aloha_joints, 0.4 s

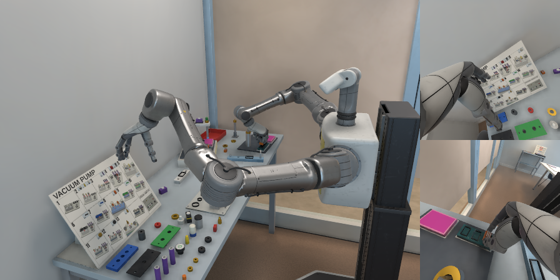R joints 69 87 -81 103 102 -108 -134, 463 -586 843, 3 -36 -93, -98 15 -9, 6, tips 16 35 134, 17 66 135, 7 48 68, -12 46 60. L joints 80 61 -45 93 69 -90 45, 743 300 1112, 0 0 -100, -100 0 0, 104, tips 9 10 133, 25 -112 135, 6 -113 135, -11 -113 131. Torso joints 596. Base. Camera 145 1240 1583, 31 -88 -36, -95 -31 -5
[1.397, 1.070, -0.792, 1.622, 1.204, -1.564, 0.779, 1.00, 0.009, 0.010, 0.133, 0.025, -0.112, 0.135, 0.006, -0.113, 0.135, -0.011, -0.113, 0.131, 1.196, 1.514, -1.412, 1.790, 1.780, -1.885, -2.340, 0.06, 0.016, 0.035, 0.134, 0.017, 0.066, 0.135, 0.007, 0.048, 0.068, -0.012, 0.046, 0.060, 0.596, 0.000, 0.000, 0.000]

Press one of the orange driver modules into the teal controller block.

[1.398, 1.070, -0.791, 1.622, 1.205, -1.565, 0.779, 1.00, 0.009, 0.010, 0.133, 0.025, -0.112, 0.135, 0.006, -0.113, 0.135, -0.011, -0.113, 0.131, 1.189, 1.511, -1.415, 1.793, 1.771, -1.877, -2.343, 0.00, 0.020, 0.069, 0.118, 0.024, 0.032, 0.118, 0.007, 0.048, 0.068, -0.012, 0.046, 0.060, 0.596, 0.000, 0.000, 0.000]
